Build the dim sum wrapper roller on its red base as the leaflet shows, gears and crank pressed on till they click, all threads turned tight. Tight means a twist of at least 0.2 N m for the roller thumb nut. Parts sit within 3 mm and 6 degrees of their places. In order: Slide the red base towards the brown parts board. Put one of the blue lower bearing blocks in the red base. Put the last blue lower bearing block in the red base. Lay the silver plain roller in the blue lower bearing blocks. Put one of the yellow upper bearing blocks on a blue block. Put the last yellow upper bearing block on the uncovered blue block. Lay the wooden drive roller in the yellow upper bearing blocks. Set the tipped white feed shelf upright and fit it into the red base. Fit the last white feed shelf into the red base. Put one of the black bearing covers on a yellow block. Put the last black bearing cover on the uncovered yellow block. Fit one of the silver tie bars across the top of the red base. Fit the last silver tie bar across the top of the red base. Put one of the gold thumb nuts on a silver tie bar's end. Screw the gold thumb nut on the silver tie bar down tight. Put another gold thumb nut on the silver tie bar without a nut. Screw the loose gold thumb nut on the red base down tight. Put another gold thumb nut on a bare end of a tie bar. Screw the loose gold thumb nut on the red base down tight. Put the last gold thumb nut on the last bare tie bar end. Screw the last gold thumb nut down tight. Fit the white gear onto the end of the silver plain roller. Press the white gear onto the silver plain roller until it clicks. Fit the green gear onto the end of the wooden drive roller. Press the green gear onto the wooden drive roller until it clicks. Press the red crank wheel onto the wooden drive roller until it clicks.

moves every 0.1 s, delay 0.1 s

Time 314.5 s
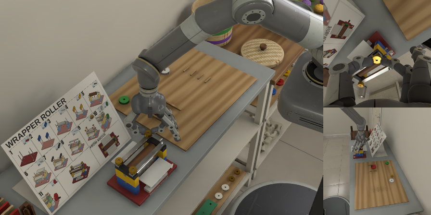C546 R485817527496599489600504502017t500479658i530597675m500519660r470596676e556679517

R501502498499537496500
R501502498500515498500
hold
hold
R501502499499498500500t500505497m500491496
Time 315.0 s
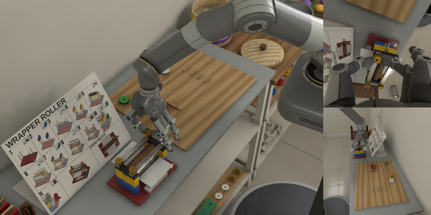C546 R485817527496599489591500459017t500479658i530595676m500519660r470595676e556681510

R501502499500493500500t500501499m500498499
R501502499501474502500t500499500m500501500
R501502499502455504500t500497500m500503500
R500502500502446506500t500496500m500505501
R500501501501445506500t500497500
